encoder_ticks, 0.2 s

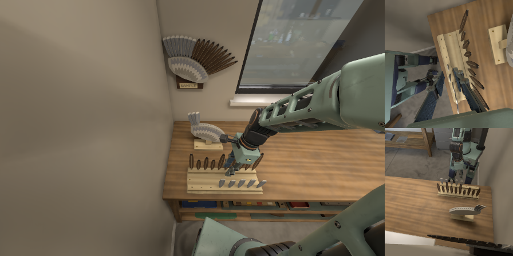R joints -32 3 -16 136 16 44 -109, 307 134 214, -7 16 -98, 91 40 0, 30. Torso joints 423. Base. Head 24 45. Camera -6 167 736, 65 29 -71, 41 -91 0
1685,2085,1871,3591,2229,2546,805,30,423,0,0,2048,2320,2559

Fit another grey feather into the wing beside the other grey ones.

1707,2146,1878,3635,2291,2452,730,30,423,0,0,2048,2319,2559
